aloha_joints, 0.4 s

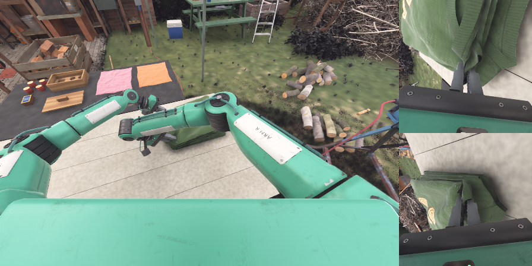R joints 79 -24 -110 64 71 -115 70, 497 138 61, 24 -68 -69, -23 65 -72, 7. L joints 57 46 -68 81 104 -51 -143, 691 203 57, 23 -68 -69, -23 65 -72, 7. Torso joints 644. Base. Head 0 54. Camera 129 3 625, 58 0 -81, 0 -100 0
[0.989, 0.796, -1.178, 1.419, 1.808, -0.892, -2.496, 0.07, 1.373, -0.412, -1.926, 1.114, 1.248, -2.006, 1.214, 0.06, 0.644, 0.000, 0.000, 0.000, 0.001, 0.943]

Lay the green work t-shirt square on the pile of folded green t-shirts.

[0.989, 0.790, -1.179, 1.414, 1.805, -0.891, -2.495, 0.04, 1.370, -0.412, -1.926, 1.108, 1.244, -2.006, 1.209, 0.06, 0.644, 0.000, 0.000, 0.000, 0.000, 0.941]
